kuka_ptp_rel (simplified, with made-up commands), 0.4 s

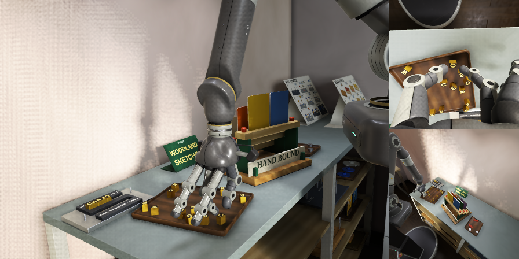R joints -5 33 -4 132 13 17 -83, 449 14 942, 2 3 -100, 45 89 4, 26, tips 0 -26 175, 30 124 157, 0 23 178, -30 125 157. Torso joints 900. Base. Camera 293 763 1297, 27 -94 -21, -96 -26 -5

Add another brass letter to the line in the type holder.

PTP_REL {A1 0.23, A2 0.45, A3 0.19, A4 -0.22, A5 0.09, A6 -0.28, A7 -0.01}
GRIP(24.9)
